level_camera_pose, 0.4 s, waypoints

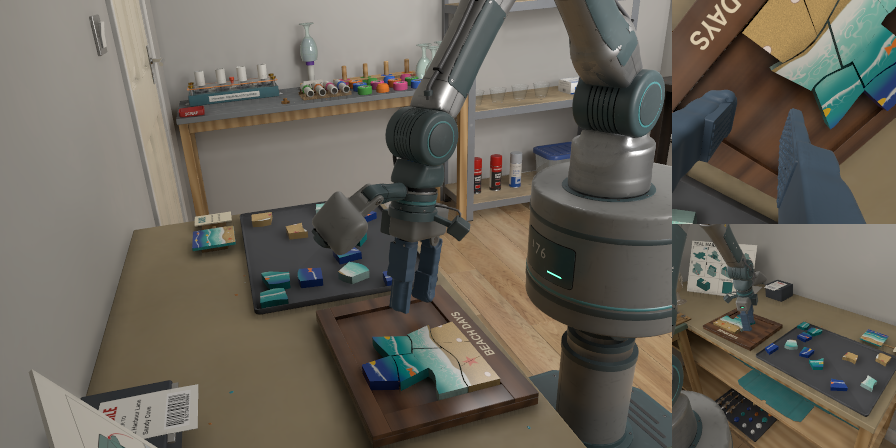R 64 454 731, -15 98 -14, -71 -21 -67, 39. Base. Camera 515, -3 40 92, 100 8 0
R516613433485598486429479433039 B500500500

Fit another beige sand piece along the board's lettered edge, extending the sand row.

R507613450497598479483479404039
